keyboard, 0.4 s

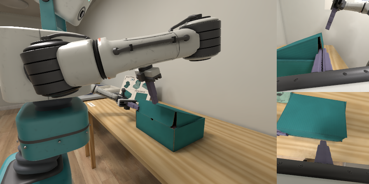R 80 178 659, 29 94 19, 55 0 -84, 0. L 1 269 831, 55 -1 -83, -82 -15 -55, 2. Base. Camera 405, 0 20 98, 100 0 0

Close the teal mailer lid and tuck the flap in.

L> d1 r5 x2
